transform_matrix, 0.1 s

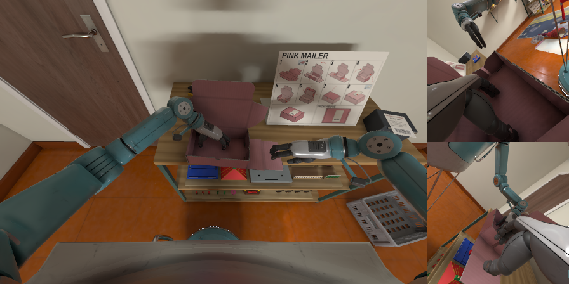R 393 -237 849, 21 26 -94, 16 94 30, 50, tips 15 15 124, 21 80 126, 4 79 125. L 490 3 776, 1 -1 -100, 10 100 -1, 84, tips 16 4 124, 21 -93 126, 4 -97 125. Base. Head 0 56. Camera 158 0 1299, 56 0 -83, 0 -100 0
right matrix: -0.963 0.162 0.214 0.393 0.216 0.941 0.262 -0.237 -0.159 0.298 -0.941 0.849; gripper: 0.050; thumb: 0.015 0.015 0.124; index: 0.021 0.080 0.126; middle: 0.004 0.079 0.125
left matrix: -0.995 0.097 0.007 0.490 0.097 0.995 -0.014 0.003 -0.009 -0.013 -1.000 0.776; gripper: 0.084; thumb: 0.016 0.004 0.124; index: 0.021 -0.093 0.126; middle: 0.004 -0.097 0.125
base: 0.000 0.000 0.000
head: 0.001 0.979

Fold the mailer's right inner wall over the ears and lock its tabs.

right matrix: -0.933 0.186 0.310 0.375 0.276 0.919 0.281 -0.254 -0.233 0.347 -0.909 0.841; index: 0.021 0.079 0.126; middle: 0.004 0.080 0.125
left matrix: -0.995 0.098 0.000 0.489 0.098 0.995 -0.002 0.005 0.000 -0.002 -1.000 0.764; gripper: 0.082; thumb: 0.016 0.001 0.125; index: 0.021 -0.095 0.126; middle: 0.004 -0.096 0.125
head: 0.002 0.977
